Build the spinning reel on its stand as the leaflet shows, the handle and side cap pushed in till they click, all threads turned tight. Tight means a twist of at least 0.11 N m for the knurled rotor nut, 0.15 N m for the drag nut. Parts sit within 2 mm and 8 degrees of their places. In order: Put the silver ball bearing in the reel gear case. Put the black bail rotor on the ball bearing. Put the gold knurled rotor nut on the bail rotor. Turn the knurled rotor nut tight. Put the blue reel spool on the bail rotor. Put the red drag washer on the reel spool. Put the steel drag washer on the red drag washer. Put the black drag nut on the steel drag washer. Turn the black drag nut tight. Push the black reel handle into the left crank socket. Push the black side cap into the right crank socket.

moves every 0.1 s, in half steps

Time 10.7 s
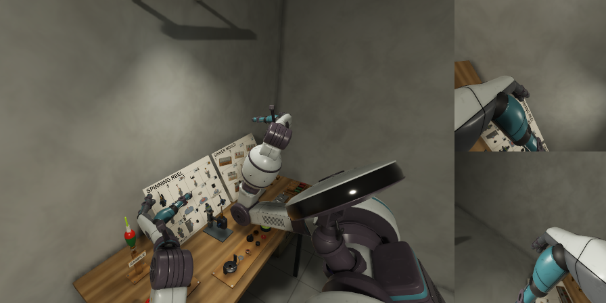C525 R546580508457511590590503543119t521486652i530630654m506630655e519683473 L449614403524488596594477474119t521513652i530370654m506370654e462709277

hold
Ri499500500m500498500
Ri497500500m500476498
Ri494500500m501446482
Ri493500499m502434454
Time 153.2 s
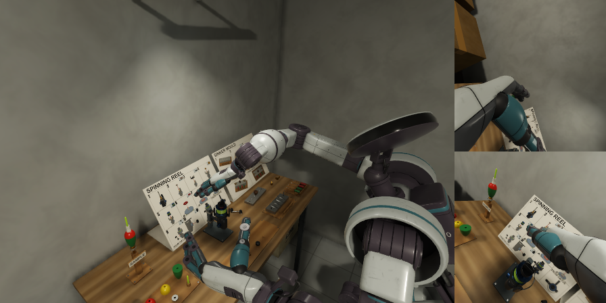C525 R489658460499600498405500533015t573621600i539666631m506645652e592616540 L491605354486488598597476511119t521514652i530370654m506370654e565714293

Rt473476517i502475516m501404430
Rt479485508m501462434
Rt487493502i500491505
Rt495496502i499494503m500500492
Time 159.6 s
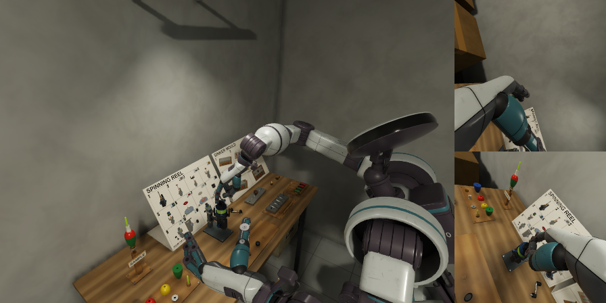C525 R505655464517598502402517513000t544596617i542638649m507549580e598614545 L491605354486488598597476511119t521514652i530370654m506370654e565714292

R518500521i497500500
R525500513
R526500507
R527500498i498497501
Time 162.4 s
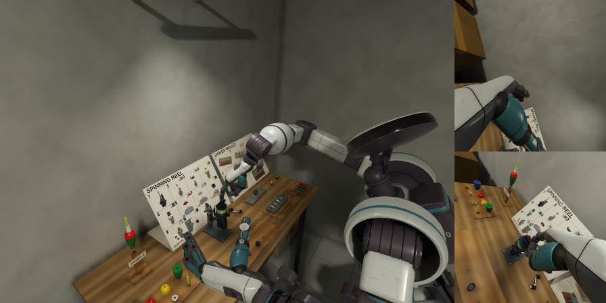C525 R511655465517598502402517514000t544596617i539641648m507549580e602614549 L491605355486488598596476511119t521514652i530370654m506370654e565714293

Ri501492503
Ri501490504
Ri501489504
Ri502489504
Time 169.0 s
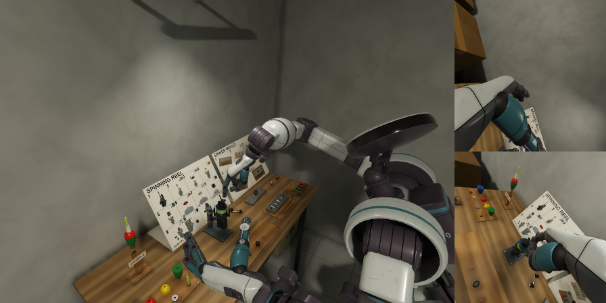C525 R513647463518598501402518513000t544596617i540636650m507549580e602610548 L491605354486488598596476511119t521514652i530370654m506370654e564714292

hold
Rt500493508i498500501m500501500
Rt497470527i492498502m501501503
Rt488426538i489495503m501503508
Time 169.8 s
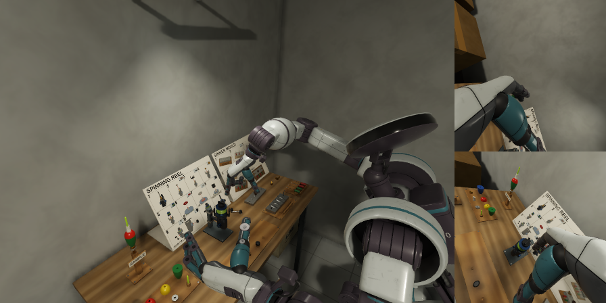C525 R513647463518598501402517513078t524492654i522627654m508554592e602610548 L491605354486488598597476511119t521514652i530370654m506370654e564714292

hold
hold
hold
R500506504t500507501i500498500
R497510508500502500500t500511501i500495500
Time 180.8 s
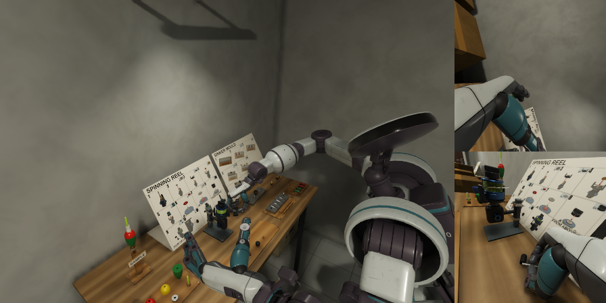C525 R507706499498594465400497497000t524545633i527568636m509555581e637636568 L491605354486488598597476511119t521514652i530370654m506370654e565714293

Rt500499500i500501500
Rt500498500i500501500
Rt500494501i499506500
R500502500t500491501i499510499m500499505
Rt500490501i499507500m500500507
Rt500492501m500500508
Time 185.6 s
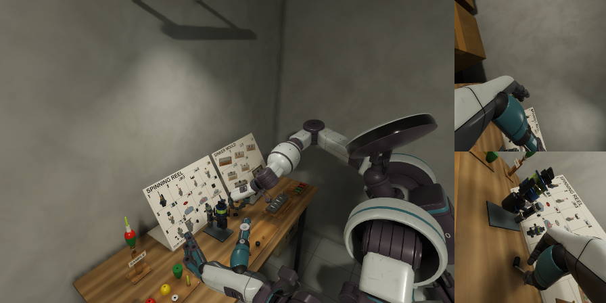C525 R508695498487591540401489493007t522539654i524577655m508554593e619618560 L491605354486488598597476511119t521514652i530370654m506370654e564714292

R500498496524500503500
R500498496524500503500
R500502496522500502500
R499498497522500502500e470484481
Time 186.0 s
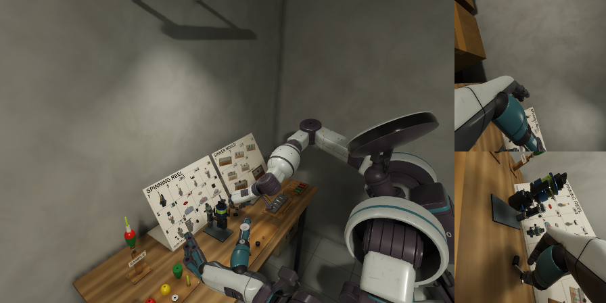C525 R508695498485583553401487491007t521539654i524577655m509554593e614616556 L491605354486488598596476511119t521514652i530370654m506370654e565714293

R499498497522500502500
R500498496524502503500
R502500494524502503500
R500500496521500504500
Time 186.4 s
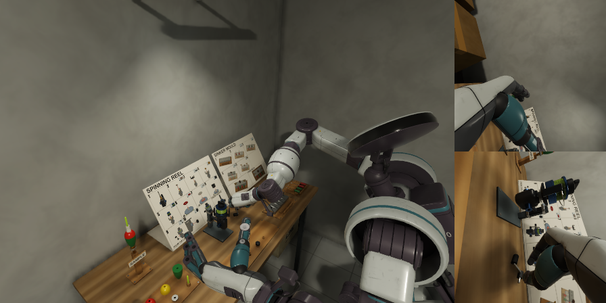C525 R508694498483573566401487490007t521539654i524577655m509554593e607614552 L491605354486488598597476511119t521514652i530370654m506370654e565714293

R501500498518500502500
R503502499513500501500
R501504498
R500506500e493494493
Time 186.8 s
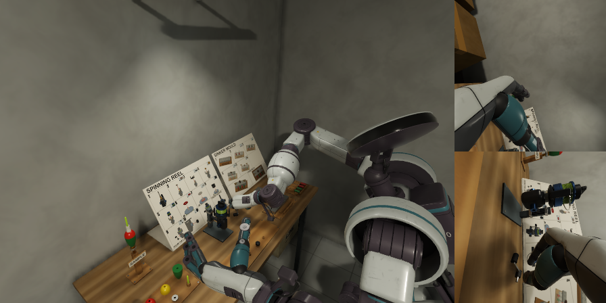C525 R508694498482567572402486489007t521539654i524577655m509554593e604614550 L491605354486488598597476511119t521514652i530370654m506370654e565714293

Re494494494
hold
hold
R497496501502500501500
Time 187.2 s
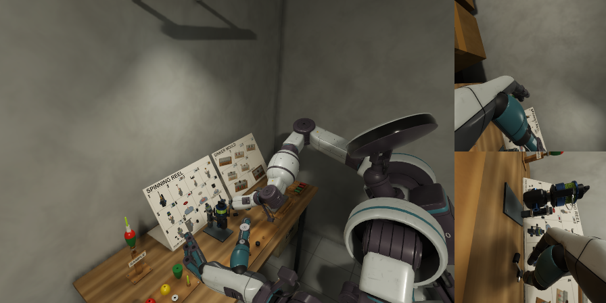C525 R508694498482567572402486489007t521539654i524577655m509554593e603613549 L491605354486488598597476511119t521514652i530370654m506370654e564714292

R500500500
hold
R500502500
R500508500
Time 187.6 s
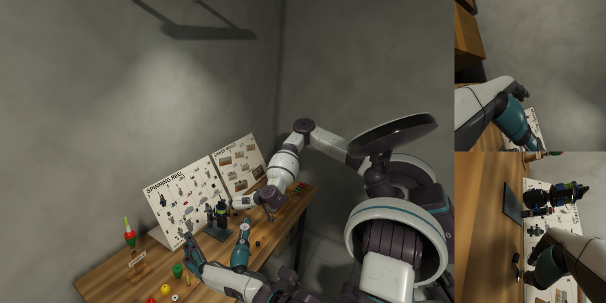C525 R508694498482566573402486489007t521539654i524577655m509554593e603613549 L491605354486488598597476511119t521514652i530370654m506370654e564714292

R500516500
R500522500500502500500
R500526500
R501526498
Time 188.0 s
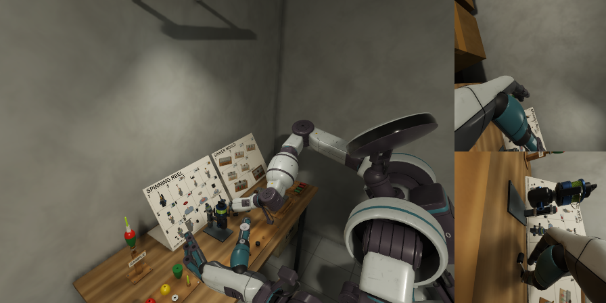C525 R508698498483566573402486490007t521539654i524577655m509554593e602616549 L491605354486488598597476511119t521514652i530370654m506370654e564714292

R500522500
R500516500
hold
R500506500
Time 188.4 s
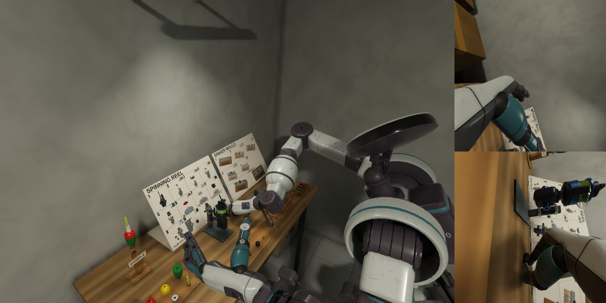C525 R508701498483566573402486490006t520539653i524577655m509554593e601618548 L491605354486488598597476511119t521514652i530370654m506370654e564714292

Rt502503500i500497500
Rt502506500i501494500
Ri501494500
Rt503507500i501494500
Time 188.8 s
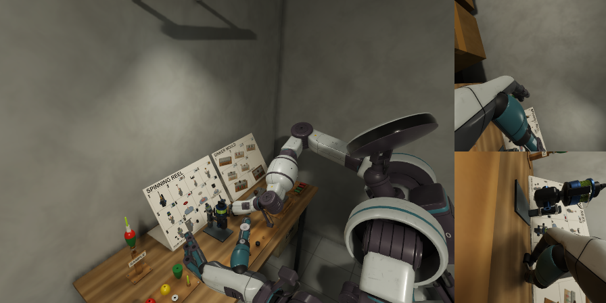C525 R508702497483566573402486490000t519543654i524572655m509554593e601619548 L491605354486488598597476511119t521514652i530370654m506370654e564714292

Rt502506500i500494500
Rt502506500i500494500
Rt502503499i500496499
Rt502507497i501493497m500500498
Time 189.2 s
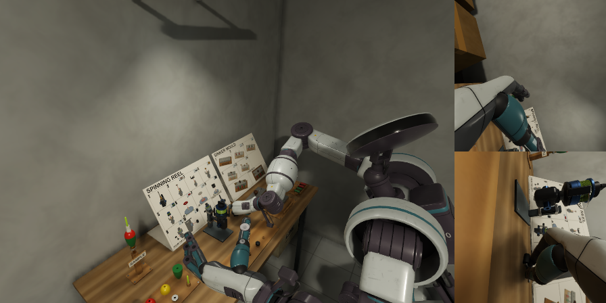C525 R508702497483566573402486490000t519546654i524568656m509554593e601619548 L491605354486488598597476511119t521514652i530370654m506370654e564714292

Rt503512496i502489496m500499496
Rt503517494i502488495
Rt504518494i502489495m500500496
Rt504517495i502490496m500500496
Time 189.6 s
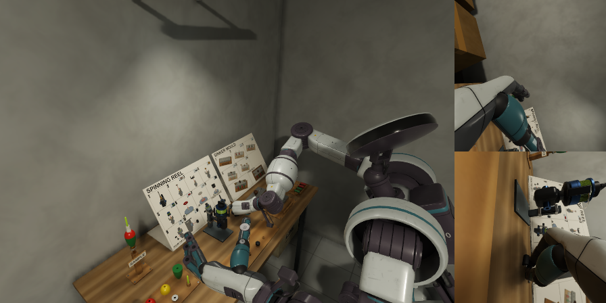C525 R507702498483566573402486490000t519545653i525564655m509554589e601619549 L491605354486488598597476511119t521514652i530370654m506370654e564714292

R502496501i502490496m500500496e499490497
R502488501i502490496m500500496
R505476489500498500500
R512468470498494499500t503513497i500496498m500500496
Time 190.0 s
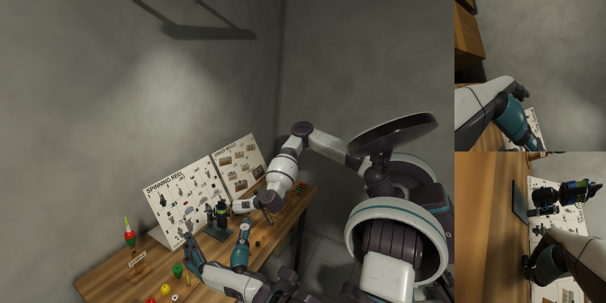C525 R508699497483566573402486489000t519545654i526563655m509554584e601617548 L491605354486488598597476511119t521514652i530370654m506370654e565714293

R519464444498486499500t503509498i499499499m500500496e497476493
R524466418500476500500i500499499m500501497e490470486
R522470398500470500500t503511497i500499499e481472481
R516474389498468499500m500501499e473478476
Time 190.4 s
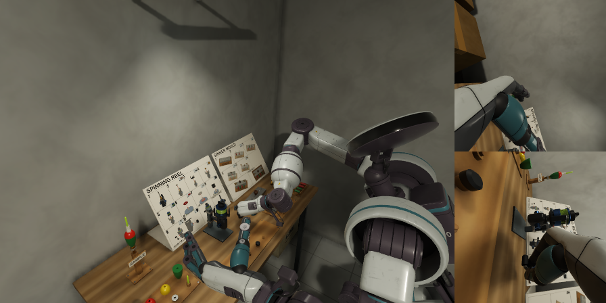C525 R512692482472566569404486475000t519545654i525564655m509555580e600611546 L491605354486488598597476511119t521514652i530370654m506370654e565714293

R506480387498468499500t504512496i501497498m500501499e466486471
R494484387499468497500t504513496i501495498e460490465
R476482390498466499500t504514495i501494497e459488460
R462486395498466499500t504516495i501492496e461488461
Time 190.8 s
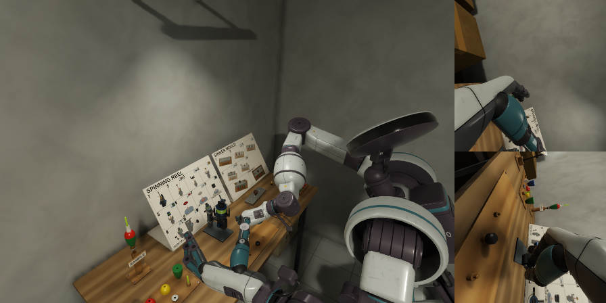C525 R511689459458567561412487454000t520546653i525564655m509556579e592609539 L491605354486488598597476511119t521514652i530370654m506370654e565714293

R442488408498468499500t504517495i501491496e465492466
R425490424498468499500i502490496e470498469
R415492448497470501500i502491496e481498478
R416494472496472500500i501491496e494500494
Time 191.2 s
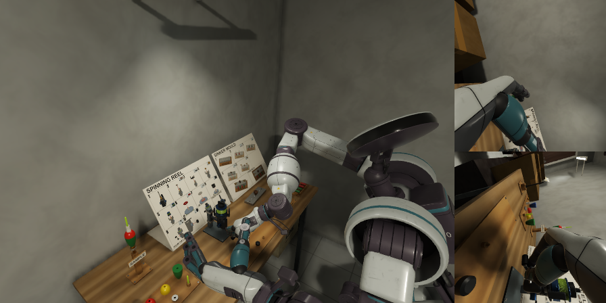C525 R497687442447567551424487437000t519546654i526564655m509556579e585607531 L491605354486488598596476511119t521514652i530370654m506370654e565714292

R426496493497478501500e500500500
R443496511497486501500
R468498517497492501500
R489500521
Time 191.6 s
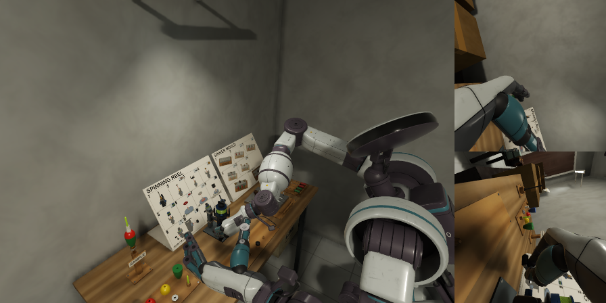C525 R485686442442568544431487429000t519545654i525564655m509556579e585607531 L491605354486488598596476511119t521514652i530370654m506370654e565714293

R500500514t504515496i501494497m500500499
Rt504510497i500498498
R502500501t504509497i500499499
Rt504510497i500499499m500500501
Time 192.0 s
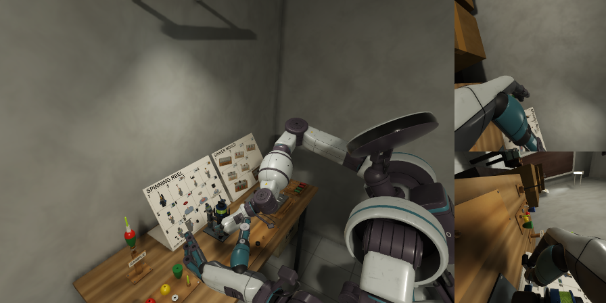C525 R485686443441568543431486429000t520545654i525564655m509556578e587608533 L491605354486488598597476511119t521514652i530370654m506370654e565714293

Rt504511497i500499499
R500500500499500502500i500499499
R501500503491506506500
R500500504485514512500
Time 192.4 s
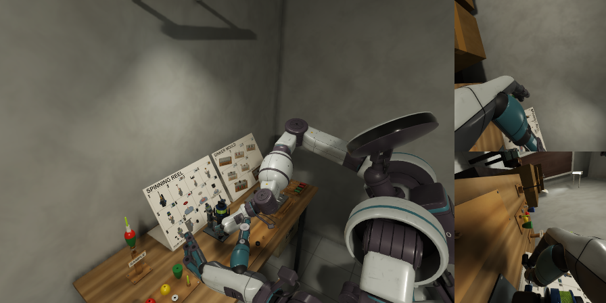C525 R485686443441568543431484430000t520545653i525565655m509556579e587609534 L491605354486488598597476511119t521514652i530370654m506370654e565714293

R503500507485514512500i501497498e505542515
R505500508489510510500t504512497i501496498
R506498509t503511497i500497498
R507502507t503510497i500498498
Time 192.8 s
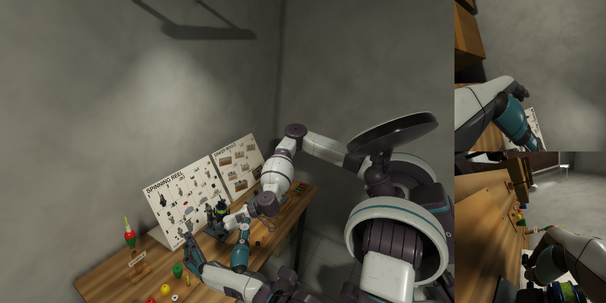C525 R486686445440568542427474437000t520546653i525565655m509556579e588616537 L491605354486488598597476511119t521514652i530370654m506370654e565714293

R505500508
R506500506
Ri500498499
hold
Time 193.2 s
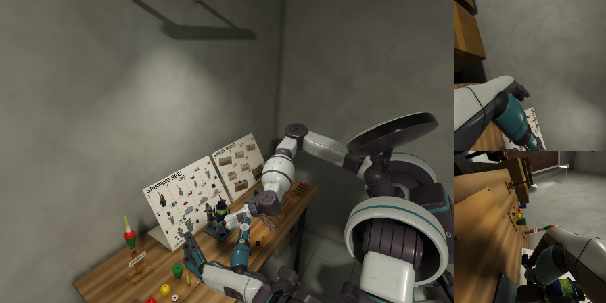C525 R487686446440568542427474437000t520545653i525565655m509556579e590616538 L491605354486488598597476511119t521514652i530370654m506370654e565714293

hold
R502500501t504512497i501497498
R502500504t504514496i501494497
R503500507i501494497
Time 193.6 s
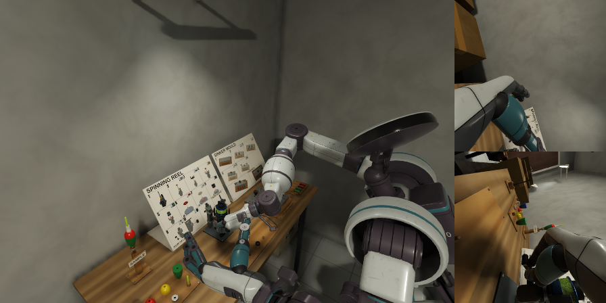C525 R487686447440568542427474437000t520546653i525565655m509556579e590616539 L491605354486488598597476511119t521514652i530370654m506370654e565714293

R502500508i501494497
R501500510t504515495i501492496m500500499
R502500511t505517494i502490495
R503500514t504518494i502486494
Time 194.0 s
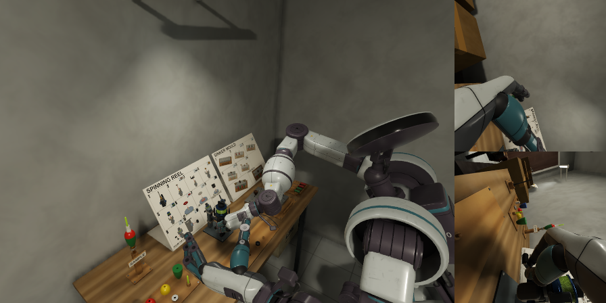C525 R488686447440568541427474437000t521549653i525568655m509556579e591617539 L491605354486488598596476511119t521514652i530370654m506370654e565714293

R501498513t503518494i503481492
R500498514t504518494i504477491
R501498517t504519493i505475490
R501498520
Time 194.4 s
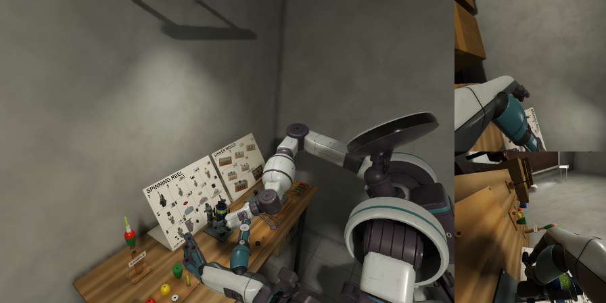C525 R488686448439568541427474436000t522552652i525570656m509556578e592617540 L491605354486488598596476511119t521514652i530370654m506370654e565714293

R500500522t502518493
Rt503519492i505473489
hold
hold
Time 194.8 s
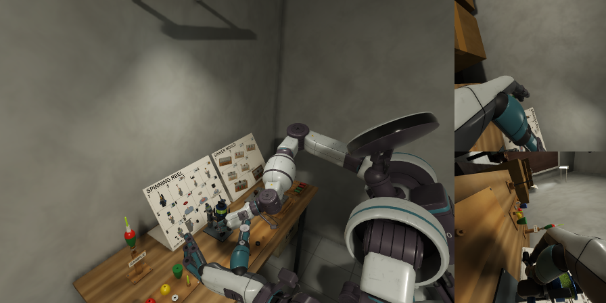C525 R488686449439568541428474436000t522553652i525571656m509556578e592617541 L491605354486488598596476511119t521514652i530370654m506370654e565714293

hold
hold
R497498512e499488497
R495498504e494490494
R496498500
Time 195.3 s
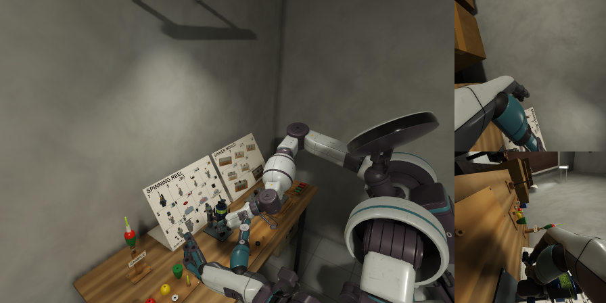C525 R488686448439568541427474436000t522552652i526571656m509556578e592616540 L491605354486488598597476511119t521514652i530370654m506370654e565714293

R495498497
R495498497
R497498498i503476490
hold
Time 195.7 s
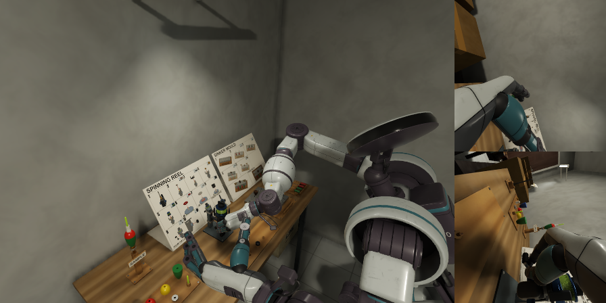C525 R488686448440568542427474437000t521550652i527568656m509556578e591616539 L491605355486488598597476511119t521514652i530370654m506370654e565714293

hold
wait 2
Rt501511496i497488495
R498502499t500501500i499500500
R501498498t500499500i501501500
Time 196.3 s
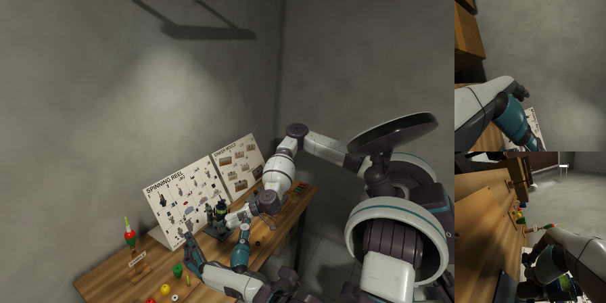C525 R488686448440568542427474437000t522548653i530568656m509556578e591616539 L491605354486488598597476511119t521514652i530370654m506370654e565714293

R504494498i502501500
R509492494
R511488490t501500500i500501500m500500501
R515484488t501496500i500505500
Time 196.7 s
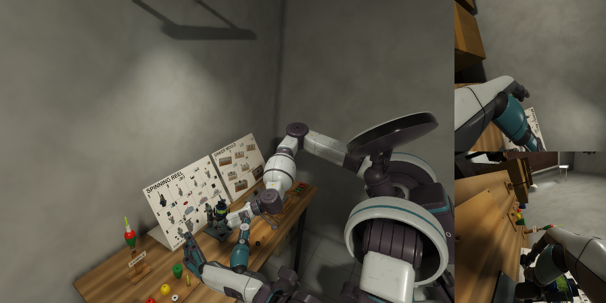C525 R489684447440568542427474437000t522547653i531569656m509556579e591615539 L491605354486488598597476511119t521514652i530370654m506370654e565714293

R515482488i500506500
R512488493t500498500
Ri499502500m500499501
Rt499499500i496500500m500499506
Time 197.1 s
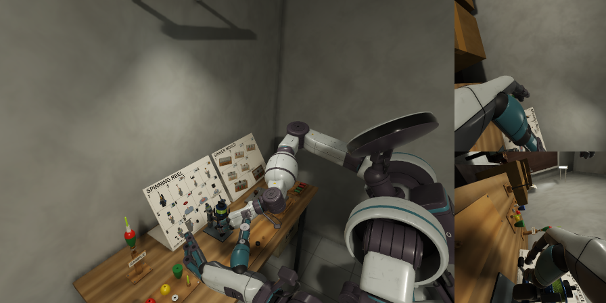C525 R491682445440568542427474437000t522544653i531575656m509555580e591614539 L491605354486488598597476511119t521514652i530370654m506370654e565714293

Ri495499499m500498509
Rm500499509
R500496496i497500499m500500507e495490492
R503490488t500499500i498500500
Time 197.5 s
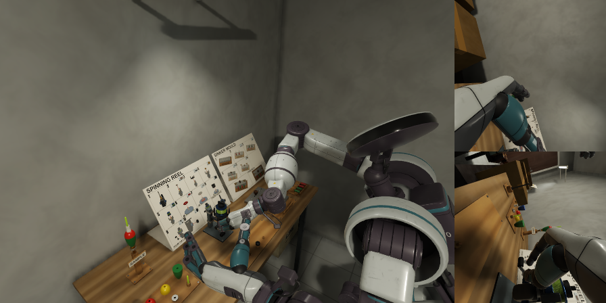C525 R491681445440568542427474437000t522543653i525574655m509554591e591613539 L491605355486488598597476511119t521514652i530370654m506370654e565714293

R511486479501498498500t500495500i498504500m500501503
R523484472502498497500t500491500i498507500
R543488473506494494500t500490500i498510500e500472493
R570498476510488492500e510460499
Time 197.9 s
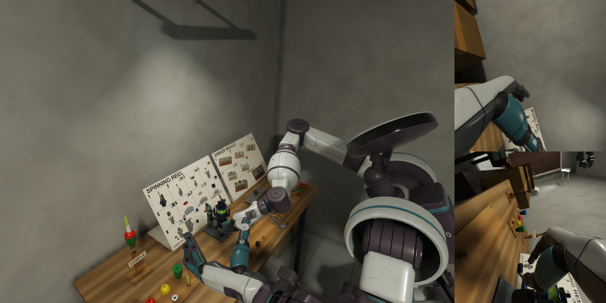C525 R496679440440568542428477435012t522535653i523581655m509555593e590610537 L491605354486488598597476511119t521514652i530370654m506370654e565714293

R593510484513482487500t500496500e522456507
R606522490515480484500e526462512
R605530496515480484500e526468512
R594534498514482485500e521474511
